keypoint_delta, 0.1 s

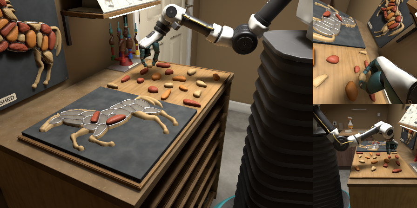R -37 383 1083, 0 100 0, -94 -1 -33, 11, tips 16 29 124, 16 65 125, 7 45 62, -10 43 56, -22 42 51. Base. Camera 471, -1 47 88, 100 1 0

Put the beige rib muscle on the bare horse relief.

R501500501489500497509500504t501508498i501491498m500500500r500500500l501499501 B501504504
